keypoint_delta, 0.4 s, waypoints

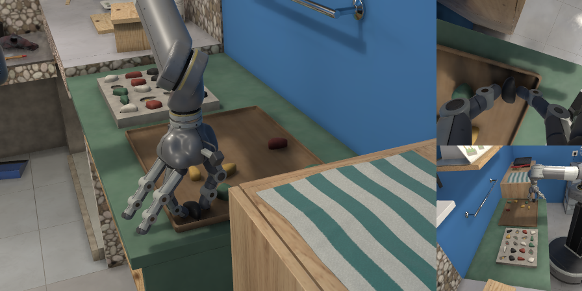R -81 598 938, 0 100 0, -83 0 -56, 26, tips 0 -27 176, 30 124 157, 0 23 178, -30 125 156. Base. Camera 628, -2 45 89, 100 5 0

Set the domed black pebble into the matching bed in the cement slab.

R500500500485499491515500511t500506499i500497502m500492498r500496504 B500500500
